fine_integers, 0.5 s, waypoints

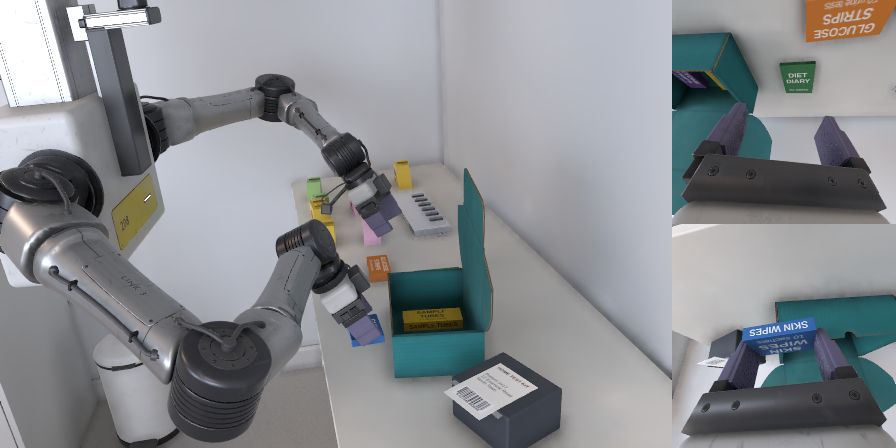R 475 -113 116, 46 8 -88, -15 99 1, 69. L 540 223 160, 48 -14 -86, 28 96 0, 85. Base. Camera 494 -984 657, -5 92 -38, 100 1 -10
47495,-11342,11645,-1912,26471,644,6884,54009,22275,16042,3752,25906,-1001,8470,0,0,0

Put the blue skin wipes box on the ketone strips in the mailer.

60302,-4908,12497,409,26584,-156,6573,63198,22969,4994,-425,26092,88,9381,-2,12,0
